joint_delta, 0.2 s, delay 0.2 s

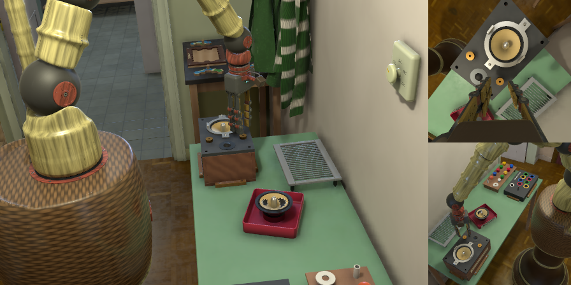R joints -32 29 35 82 0 34 -94, 536 321 178, 0 0 -100, 81 59 0, 42. Torso joints 371. Base. Camera 187 -1089 956, 15 85 -50, 97 -22 -7

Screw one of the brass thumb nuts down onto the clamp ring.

R500519506490496484366491 B500500500
